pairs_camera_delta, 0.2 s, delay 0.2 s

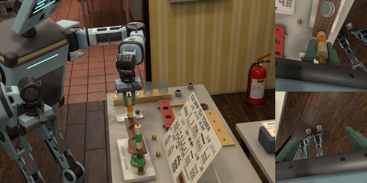R -344 176 1256, 6 88 48, -67 39 -63, 110. L -37 54 1607, 5 87 48, -98 14 -15, 24. Base. Camera 1055, -6 -87 -48

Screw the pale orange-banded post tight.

R: position x=+0 y=+0 z=+0 | L: position x=+0 y=+2 z=+1 rotation rx=-0.5 ry=-8.8 rz=-4.8 grip=+15
